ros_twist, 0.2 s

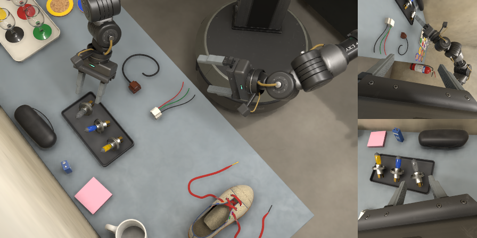R 598 -573 69, 59 -24 -77, -37 -93 0, 55. L 558 -238 185, -24 -90 -37, -28 -30 91, 110. Camera 1116 -280 1327, -35 -2 -94, -9 100 1

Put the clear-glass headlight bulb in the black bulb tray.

right_twist: {linear: {x: -0.067, y: 0.030, z: 0.092}, angular: {x: 0.00, y: -0.01, z: 0.00}}
right_gripper: {position: 0.091}
left_twist: {linear: {x: 0.000, y: 0.000, z: 0.000}, angular: {x: 0.00, y: 0.00, z: 0.00}}
left_gripper: {position: 0.110}
